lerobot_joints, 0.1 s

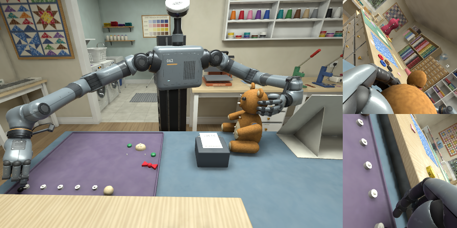R joints 4 72 1 70 89 -44 -54, 545 -686 47, 22 -30 -93, 92 38 10, 12, tips 17 27 123, 25 66 125, 6 44 75, -13 41 67. L joints 9 65 -4 98 151 -65 10, 502 228 215, -38 -92 -1, -92 38 2, 96, tips 16 20 119, 28 -93 126, 6 -98 126, -17 -92 122. Torso joints 625. Base. Camera 1067 -293 469, -88 22 -42, 24 97 -2
{"right_j1.pos": 4.1, "right_j2.pos": 71.6, "right_j3.pos": 0.9, "right_j4.pos": 70.5, "right_j5.pos": 88.6, "right_j6.pos": -44.1, "right_j7.pos": -54.2, "right_grip.pos": 12, "right_thumb_x.pos": 16.7, "right_thumb_y.pos": 26.6, "right_thumb_z.pos": 123.3, "right_index_x.pos": 25.3, "right_index_y.pos": 66.3, "right_index_z.pos": 124.8, "right_middle_x.pos": 5.6, "right_middle_y.pos": 43.9, "right_middle_z.pos": 75.0, "right_ring_x.pos": -13.1, "right_ring_y.pos": 40.6, "right_ring_z.pos": 67.0, "left_j1.pos": 8.6, "left_j2.pos": 65.1, "left_j3.pos": -4.0, "left_j4.pos": 97.7, "left_j5.pos": 151.1, "left_j6.pos": -64.6, "left_j7.pos": 9.5, "left_grip.pos": 100, "left_thumb_x.pos": 16.4, "left_thumb_y.pos": 19.7, "left_thumb_z.pos": 119.2, "left_index_x.pos": 27.8, "left_index_y.pos": -93.3, "left_index_z.pos": 125.7, "left_middle_x.pos": 5.6, "left_middle_y.pos": -98.4, "left_middle_z.pos": 126.1, "left_ring_x.pos": -16.6, "left_ring_y.pos": -92.0, "left_ring_z.pos": 121.7, "t1.pos": 625.2, "forward.pos": 0.0, "left.pos": 0.0, "turn_left.pos": 0.0}

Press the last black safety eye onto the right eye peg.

{"right_j1.pos": 6.7, "right_j2.pos": 71.0, "right_j3.pos": -0.3, "right_j4.pos": 67.9, "right_j5.pos": 88.0, "right_j6.pos": -44.4, "right_j7.pos": -54.4, "right_grip.pos": 13, "right_thumb_x.pos": 16.5, "right_thumb_y.pos": 26.6, "right_thumb_z.pos": 123.4, "right_index_x.pos": 24.9, "right_index_y.pos": 66.4, "right_index_z.pos": 124.8, "right_middle_x.pos": 5.6, "right_middle_y.pos": 43.9, "right_middle_z.pos": 75.1, "right_ring_x.pos": -13.2, "right_ring_y.pos": 40.6, "right_ring_z.pos": 67.1, "left_j1.pos": 8.5, "left_j2.pos": 65.1, "left_j3.pos": -4.0, "left_j4.pos": 97.7, "left_j5.pos": 151.1, "left_j6.pos": -64.6, "left_j7.pos": 9.5, "left_grip.pos": 87, "left_thumb_x.pos": 17.2, "left_thumb_y.pos": -15.6, "left_thumb_z.pos": 126.1, "left_index_x.pos": 27.8, "left_index_y.pos": -64.5, "left_index_z.pos": 124.7, "left_middle_x.pos": 4.6, "left_middle_y.pos": -83.4, "left_middle_z.pos": 126.1, "left_ring_x.pos": -19.6, "left_ring_y.pos": -88.0, "left_ring_z.pos": 121.7, "t1.pos": 625.1, "forward.pos": 0.0, "left.pos": 0.0, "turn_left.pos": 0.0}
